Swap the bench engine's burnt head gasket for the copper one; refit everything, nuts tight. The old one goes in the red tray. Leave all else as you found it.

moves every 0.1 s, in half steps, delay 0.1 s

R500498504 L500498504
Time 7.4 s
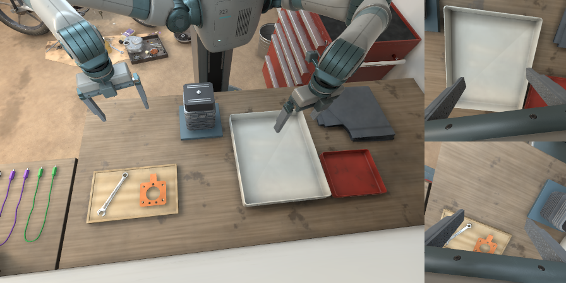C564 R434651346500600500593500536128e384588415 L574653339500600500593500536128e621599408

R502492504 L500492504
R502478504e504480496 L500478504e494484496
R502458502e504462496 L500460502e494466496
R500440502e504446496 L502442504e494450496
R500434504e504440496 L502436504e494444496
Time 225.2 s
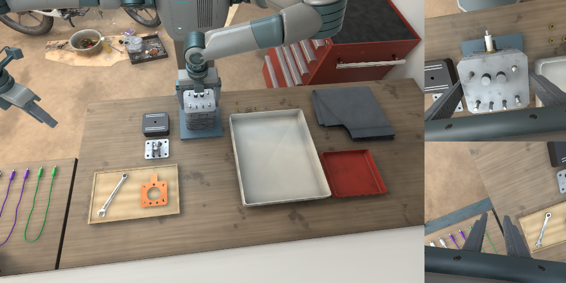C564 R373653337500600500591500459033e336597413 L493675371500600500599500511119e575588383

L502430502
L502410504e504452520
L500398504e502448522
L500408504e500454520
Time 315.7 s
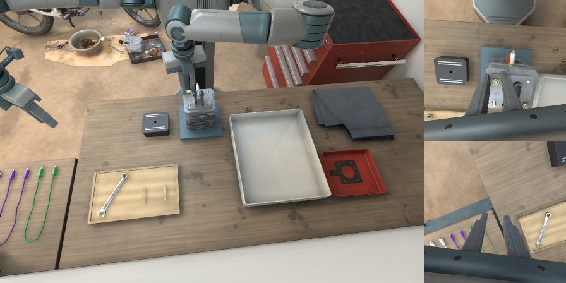C564 R374653337500600500591500459033e337596413 L483663379500600500594500534020e568593380

L494498496500358500500
L498500494500352500500
L500498494500350500500e491460513
L501498492500350502500
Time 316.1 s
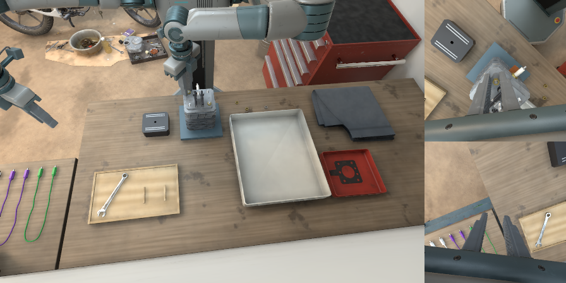C564 R374653337500600500591500459033e337596413 L481663378500600500548500588018e566588381

L501498492498350500500
L504498494498350500500e491456517
L504498496500358500500
L506498498500396502500
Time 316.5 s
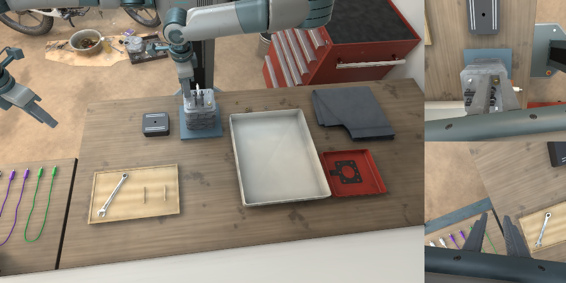C564 R374653337500600500591500459033e337596413 L481663376500600500467500594018e565581383

L504498500500450502482
L502498504500524500500
L499498508500586500500e499526488
L499498510500626500500
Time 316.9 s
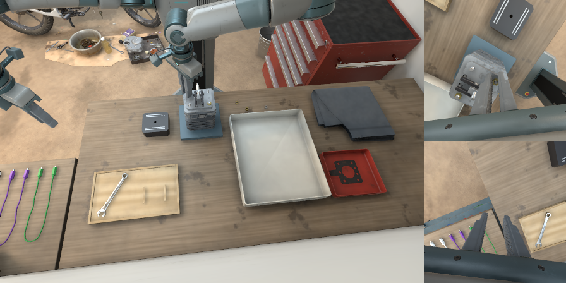C564 R374653337500600500591500459033e337596413 L482663376500600500431500572012e565577385

L501498512500642500500
L503498512500648500500
L505498512500648500500e507546483
L507498512500650500500e507544485
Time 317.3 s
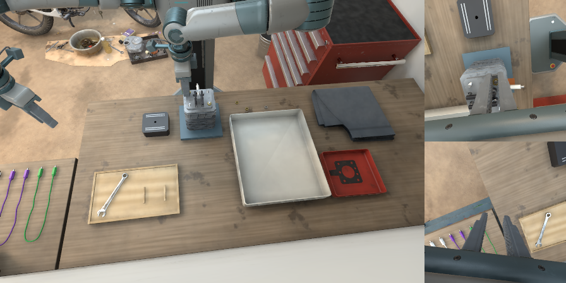C564 R373653337500600500591500459033e337596413 L481663377500600500500500600012e565584382

L507498512500650500500e507542487
L509498509500650500500e507544487
L511498507500642500500e509540489
L508498505500602500500
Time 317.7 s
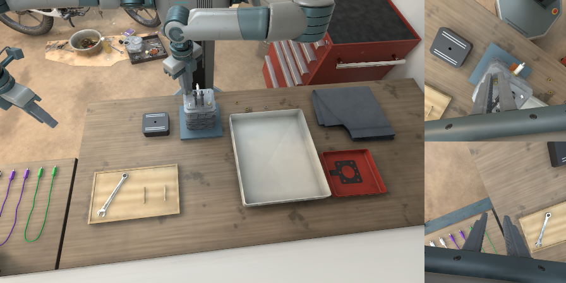C564 R373653337500600500591500459033e337596413 L482663379500600500567500574012e567591380

L506498504500558500500
hold
hold
hold
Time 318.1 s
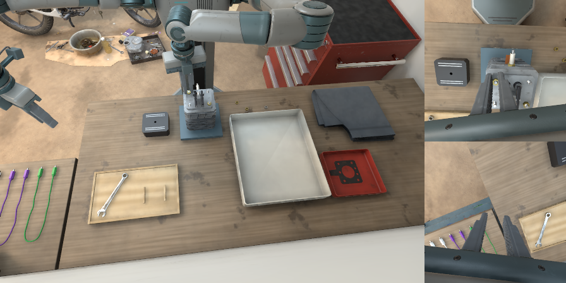C564 R374653337500600500591500459033e337596413 L483663379500600500596500528012e568594379

hold
L500498500500454500510
L496498498500406500506
L496498496500368500500
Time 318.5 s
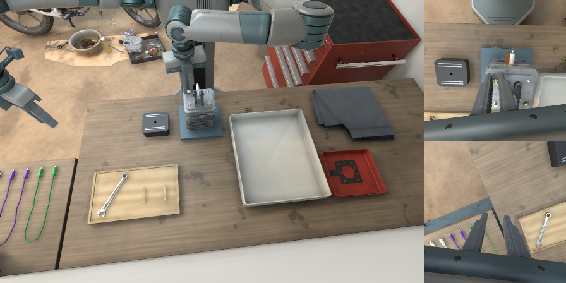C564 R374653337500600500591500459033e337596413 L483663379500600500595500531013e568594380

L494498496500356500500e487462509
L496500496500352500500
L498498494500352500500
L499498492500350500500e491456515
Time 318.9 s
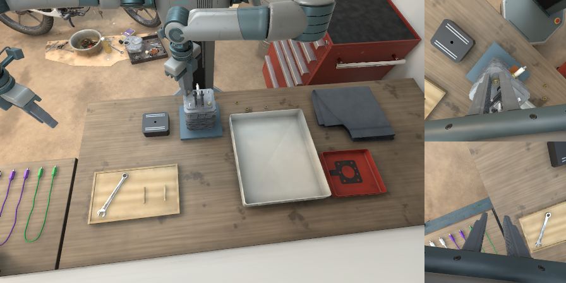C564 R374653337500600500591500459033e337596413 L482663378500600500548500588018e566588381

L501498492500350500500
L504498494498350500500
L506498496498358500500
L506498496498398500500
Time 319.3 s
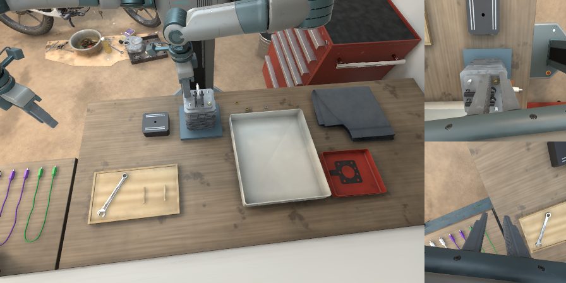C564 R374653337500600500591500459033e337596413 L481663377500600500477500597018e565581383

L504498500500450500482
L500498504500524502500
L499498508500584500500e503528488
L499498510500626500500e505540484
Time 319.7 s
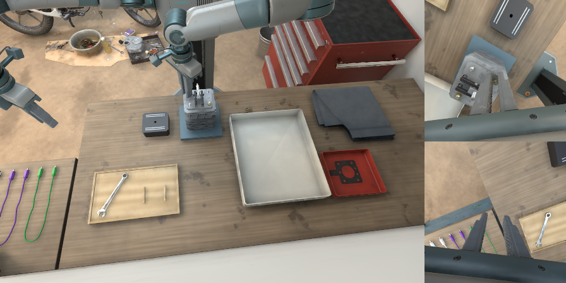C564 R374653337500600500591500459033e337596413 L482663376500600500433500575012e564578385

L501498512500642500500e503546482
L501498512500648500500e507548481
L503498512500648500500e507546483
L505498512500650500500e507544485
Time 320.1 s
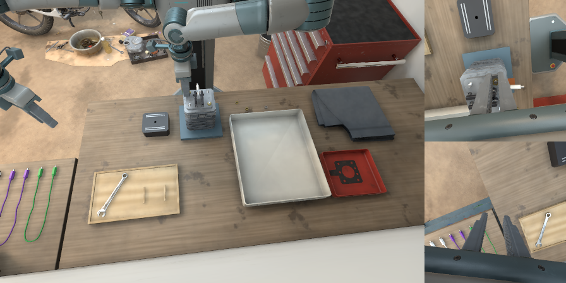C564 R373653337500600500591500459033e337596413 L481663377500600500500500600012e565584382

L507498510500650500500
L509498509500650500500
L511498507500642500500
L508498505500602500500
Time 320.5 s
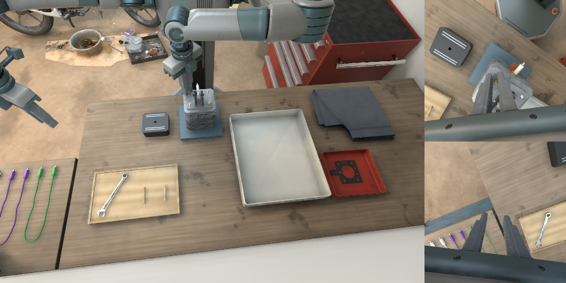C564 R374653337500600500591500459033e337596413 L482663379500600500567500574012e567591380

L506498504500550500510
L500498500500476500506e498490502
L496498500500416500500
L494498498500374500500
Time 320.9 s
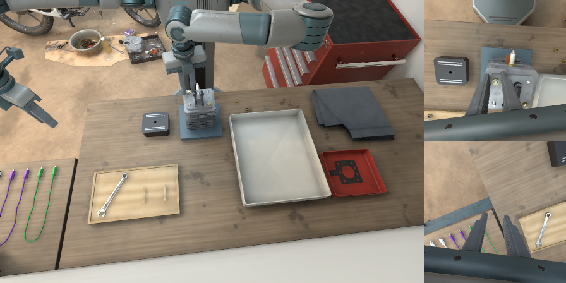C564 R374653337500600500591500459033e337596413 L483663379500600500595500531022e568594379

L494498496500358500500
L498500494500352500500e491462511
L498498494500352500500
L501498492498350500500
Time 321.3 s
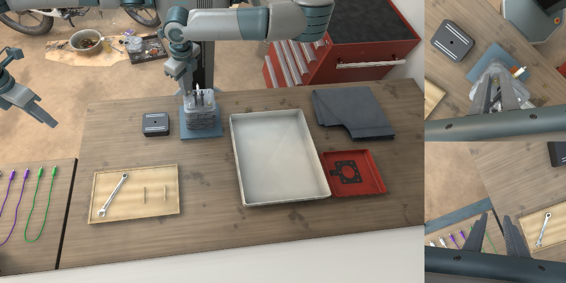C564 R373653337500600500591500459033e337596413 L482663378500600500548500588018e566588381

L502498494498350500500
L504498494498350502500e493456517
L506498494500358502500
L506498496500396502500
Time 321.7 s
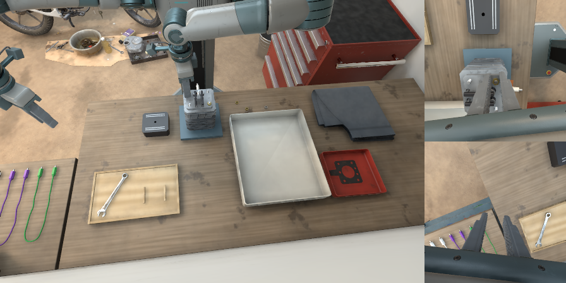C564 R374653337500600500591500459033e337596413 L481663377501600500477500597018e565581383

L504498498500450500482
L500498504500524500500
L499498508500586500500
L499498510500626500500e503540484
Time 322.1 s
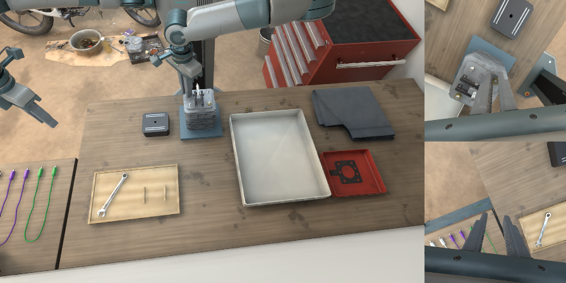C564 R374653337500600500591500459033e337596413 L482663376500600500433500575012e565578385

L501498512500642500500e503542484
L503498512500646500500e505544484
L505498512500648500500e507546483
L507498512500650500500e507546485
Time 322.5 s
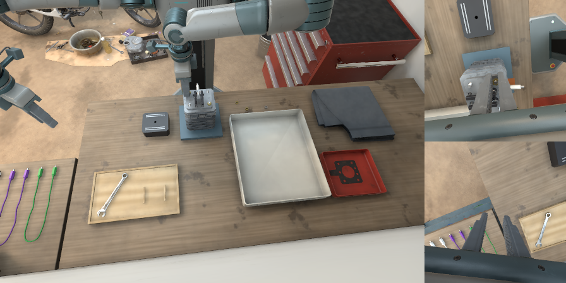C564 R373653337500600500591500459033e337596413 L481663377500600500500500600012e565584382

L507498510500650500500e507546485
L509498509500650500500e507544487
L511498507500642500500e509540489
L508498505500602500500
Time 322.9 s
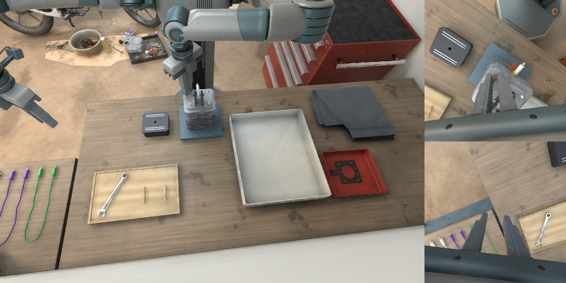C564 R374653337500600500591500459033e337596413 L482663379500600500575500567012e567591380

L506498504500558500500
hold
hold
hold
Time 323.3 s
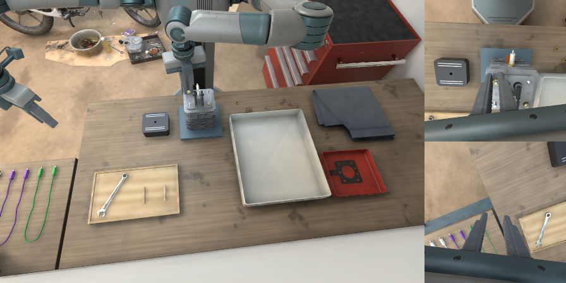C564 R374653337500600500591500459033e337596413 L483663379500600500596500528012e568594379

hold
L500498500500454500510
L496498498500406500506
L494498496500370500500
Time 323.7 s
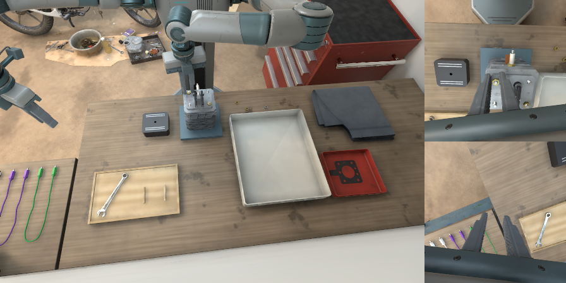C564 R374653337500600500591500459033e337596413 L483663379500600500595500531022e568594379

L494498496498356500500e489462509
L496498496498352500500
L498498494500350500500
L500498494500350502500e491458515
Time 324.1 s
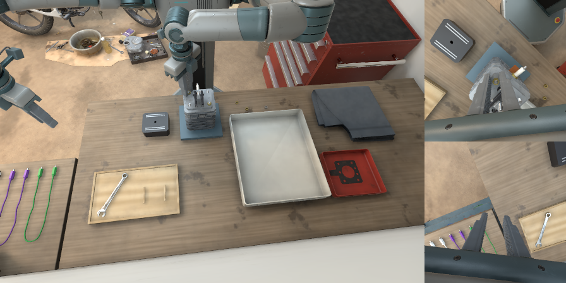C564 R374653337500600500591500459033e337596413 L482663378500600500548500588018e566589381

L501498492500350502500
L504498494498350500500
L506498494500358500500
L506498496500398500500
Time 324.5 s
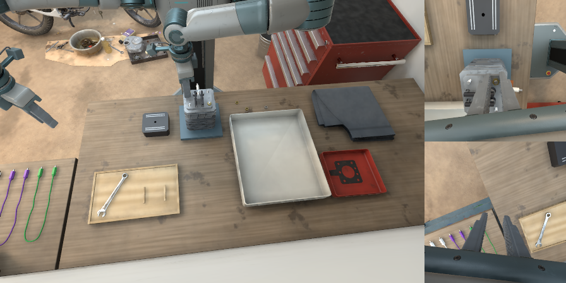C564 R374653337500600500591500459033e337596413 L481663377500600500477500597018e565581383

L504498498500450500482
L502498504498524500500
L499498508498584500500e501524490
L499498510500626500500e503538484
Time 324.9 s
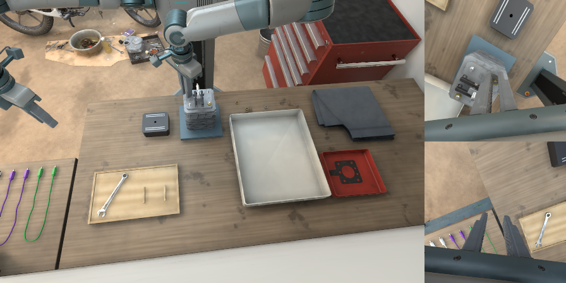C564 R374653337500600500591500459033e337596413 L482663376500600500433500575012e565579384

L499498512500642500500e505542484
L501498512500648500500e505548482
L503498512500648500500e507546483
L507498512500650500500e507546485
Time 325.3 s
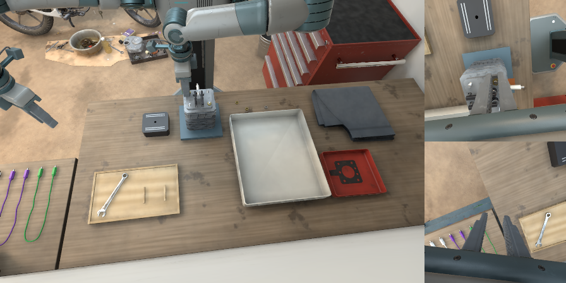C564 R373653337500600500591500459033e337596413 L481663377500600499500501600012e565584382

L507498510500650500500e507542487
L509498509500650500500
L511498507500642500500
L508498505500602500500
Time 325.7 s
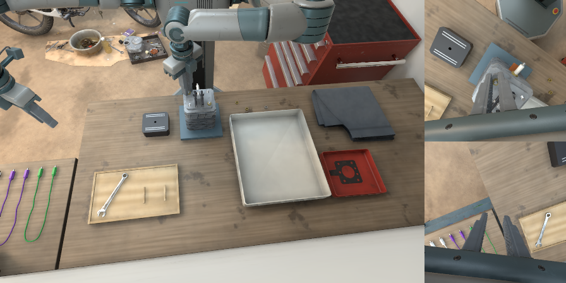C564 R374653337500600500591500459033e337596413 L482663379500600500575501567012e567591380

L506498504500550498510
L500498500500476498506
L498498498500416500500
L494498498500374500500e488468507
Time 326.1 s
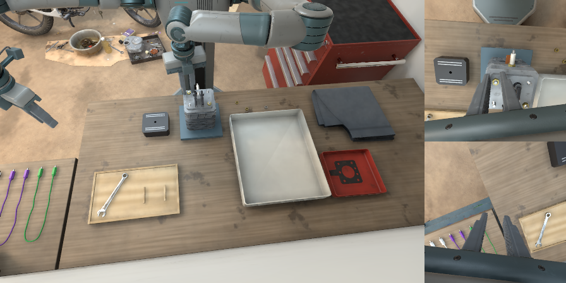C564 R374653337500600500591500459033e337596413 L483663379500600500594500534018e568594379

L494498496500358500500
L496498494500352500500
L498498494500352502500e491460513
L501498492500350502500
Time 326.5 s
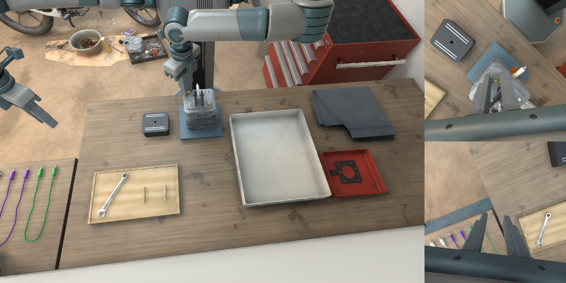C564 R374653337500600500591500459033e337596413 L482663378500600500557500582018e566589381

L503498492498350500500
L504498494500350500500
L506498494500358500500e491456517
L506498498500396500500
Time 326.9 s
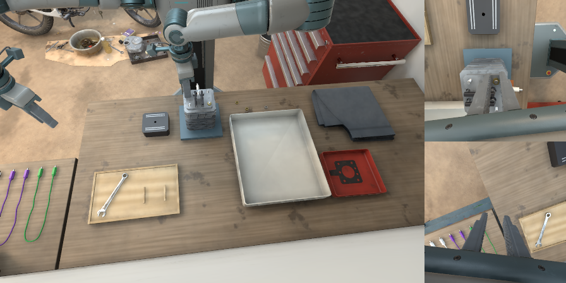C564 R374653337500600500591500459033e337596413 L481663376500600500467500594018e565582383

L504496500498450500482
L500498504498524500500
L499498508500586500500
L499498510500626500500
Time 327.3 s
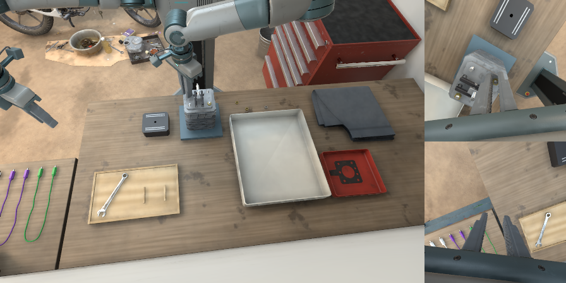C564 R374653337500600500591500459033e337596413 L482663376500600500433500575012e564578385

L499498512500642500500
L501498512500648500500e507546483
L503498512500648500500e507542485
L505498512500650500500e507544485
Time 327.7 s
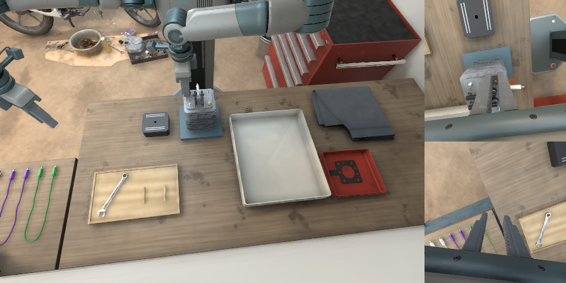C564 R374653337500600500591500459033e337596413 L481663377500600500490500600012e565585382

L507498510502650500500e505546486
L509498509502650500500e507544487
L509498507500642500500
L508498505500602500500
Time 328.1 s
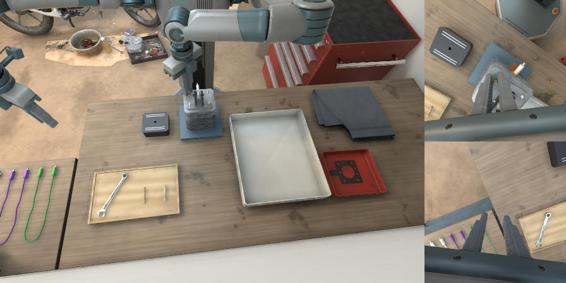C564 R374653337500600500591500459033e337596413 L482663379500600500575500567012e567592380

L506498504500558500500
hold
L502498502
hold
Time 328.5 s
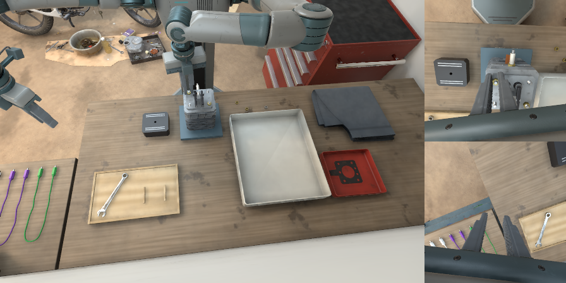C564 R374653337500600500591500459033e337596413 L483663379500600500596500528012e568595379

hold
L498498500500454500510
L496498498500406500506
L494498498500370500500e488468507
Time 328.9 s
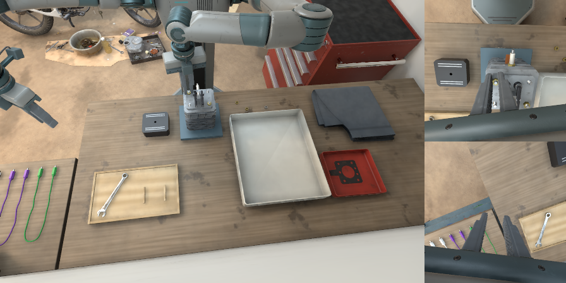C564 R374653337500600500591500459033e337596413 L483663379500600500595500531022e568595379

L496498496500356500500
L496498494498352500500
L498498494500350500500e491458513
L500498494500350500500
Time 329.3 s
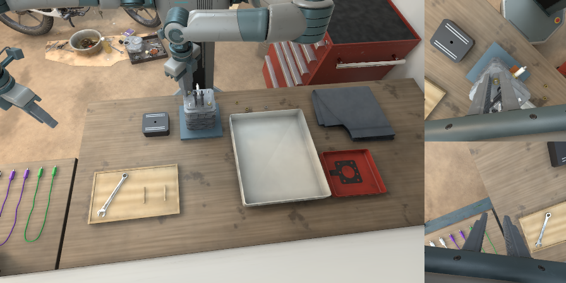C564 R374653337500600500591500459033e337596413 L482663378500600500548500588018e566589380

L501498492500350502500
L504498494498350502500
L508498493498358500500e495458516
L506498498500398500500
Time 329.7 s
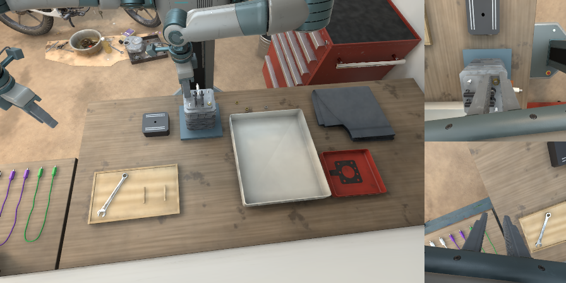C564 R374653337500600500591500459033e337596413 L481663376500600500467500594018e565582383

L504496500500450500482
L500498504500524500500
L498498506500584500500
L499498510500626500500
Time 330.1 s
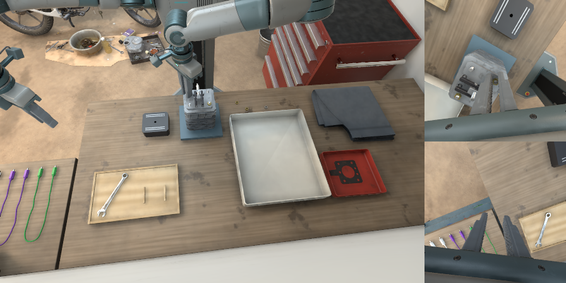C564 R374653337500600500591500459033e337596413 L482663376500600500431500572012e565579384

L499498512500642500500e507542483
L501498512500648500500
L503498512500648500500
L505498512500650500500
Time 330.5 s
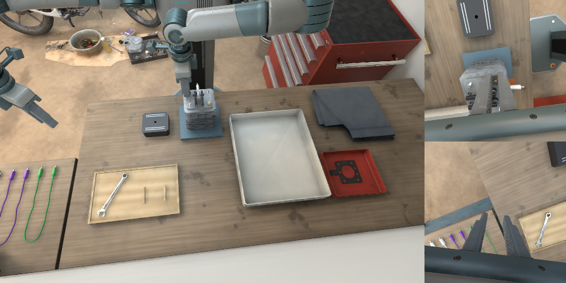C564 R374653337500600500591500459033e337596413 L481663377500600500490500599012e565585382

L507498512500650500500e507544487
L509498509500650500500e507540489
L509498507500642500500
L508498505500602500500
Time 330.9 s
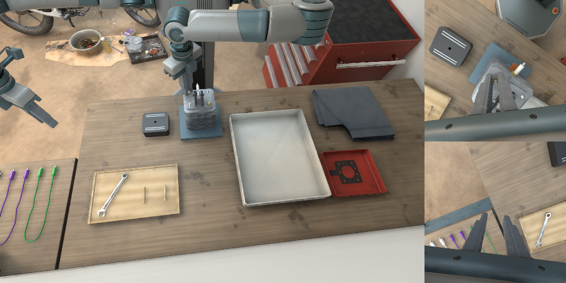C564 R374653337500600500591500459033e337596413 L482664379500600499575500567012e567592380

L504498504500550500510
L500498502500476500506
L496498500500416500500
L496498498500376500500e490468507
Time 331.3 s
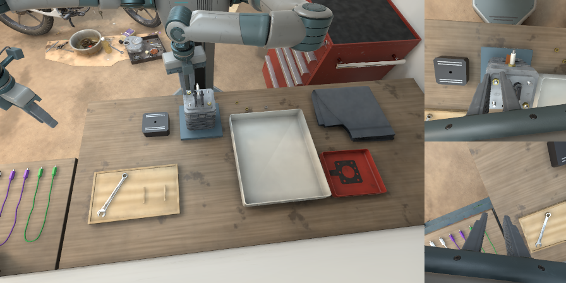C564 R374653337500600500591500459033e337596413 L483663379500600499594500534018e568595379

L496498496500358500500
L496498494500352502500
L498498494500350502500e493460513
L499498492500350502500
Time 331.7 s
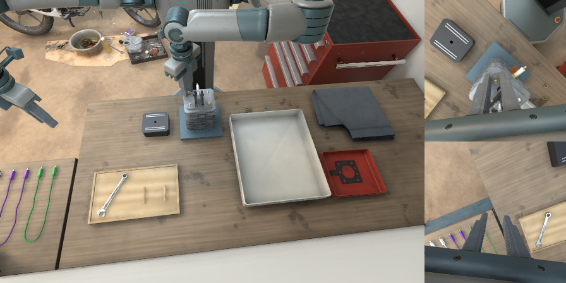C564 R374653337500600500591500459033e337596413 L482663378501600500557500582018e566589380

L501498492500350500500
L504498494500350500500
L506498494500358500500e493458517
L506498496498398500500
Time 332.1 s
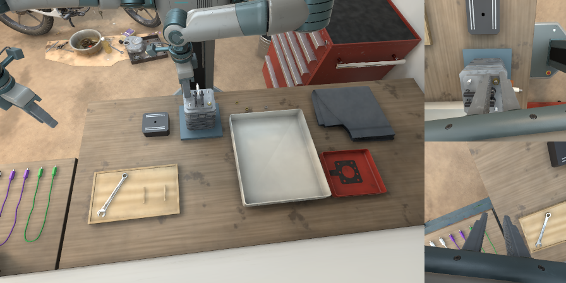C564 R374653337500600500591500459033e337596413 L481664377500600500477500597018e565583383

L504498500498448500482
L502498504500518500500
L498498506500572500500
L499498508500608500500
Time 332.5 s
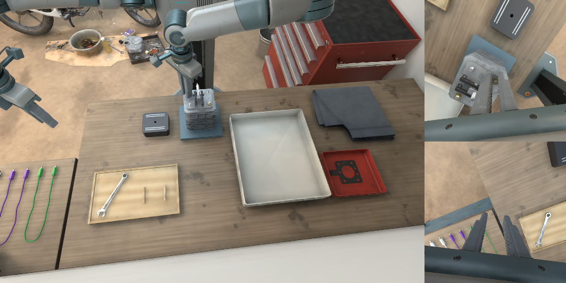C564 R374653337500600500591500459033e337596413 L482664376500600500433500574012e564579384

L499498510500622500500
L501498510500626502500e507540485
L503498512500628500500
L505498510500628500500
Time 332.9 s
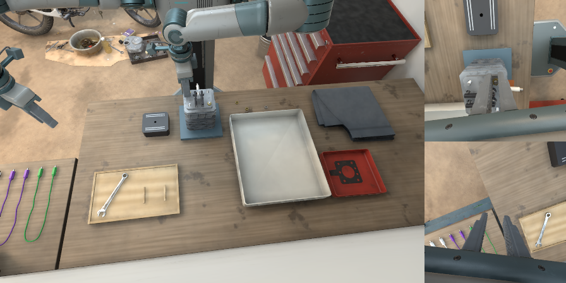C564 R374653337500600500591500459033e337596413 L481664377501600500480500598012e565585382

L505498510500630500500
L507498510500628500500
L509498509500628500500e505536490
L509498507500628500500e505532492
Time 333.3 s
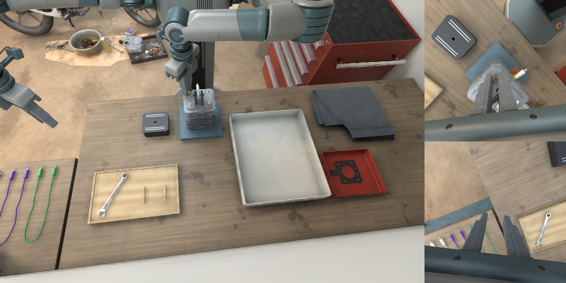C564 R373653337500600500591500459033e337596413 L482664378500600500550500587012e567591380

L508498505500622500500
L508498503500590500500
hold
hold
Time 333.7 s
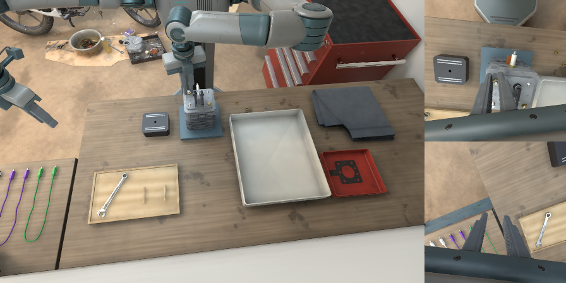C564 R374653337500600500591500459033e337596413 L483664379500600500594500534012e568595379

L502498502
hold
hold
L502498502500502500510
